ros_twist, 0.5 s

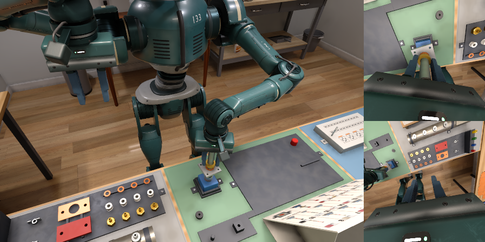R 402 -286 1268, -1 -5 -100, -7 -100 5, 36. L 427 -3 949, 0 -1 -100, -42 -91 1, 33. Base. Camera 812 -243 1539, -69 25 -68, 34 94 0

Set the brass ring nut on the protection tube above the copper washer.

right_twist: {linear: {x: 0.000, y: 0.000, z: 0.000}, angular: {x: 0.00, y: 0.00, z: 0.00}}
right_gripper: {position: 0.036}
left_twist: {linear: {x: 0.000, y: 0.000, z: -0.019}, angular: {x: 0.00, y: 0.00, z: 0.00}}
left_gripper: {position: 0.000}
cmd_vel: {linear: {x: 0.000, y: 0.000}, angular: {z: 0.000}}
